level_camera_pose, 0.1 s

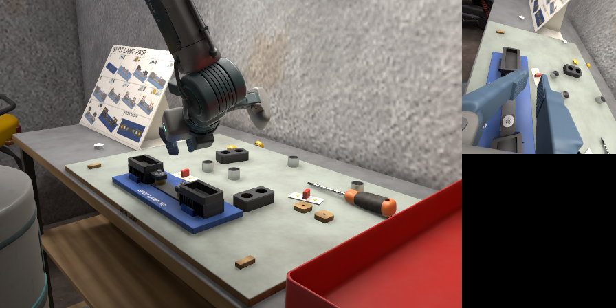R -86 243 835, -24 56 79, 93 -11 36, 21. Base. Camera 362, 0 30 95, 100 0 0
R478561459476556579593489536021 B500500500

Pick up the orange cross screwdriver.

R491559456473562574589487544044
